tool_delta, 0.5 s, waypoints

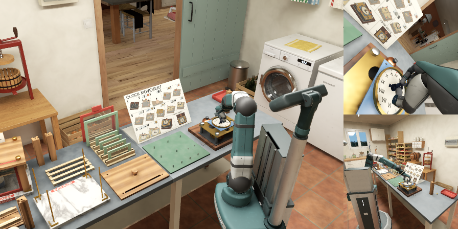R 341 1064 1656, 24 97 8, -33 1 94, 5, tips 17 32 107, 18 60 108, 6 44 67. Base. Camera 1186, 2 53 85, 100 -3 0

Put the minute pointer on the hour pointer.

R502500508500500500497t500501499i501498499m500500500 B500500500
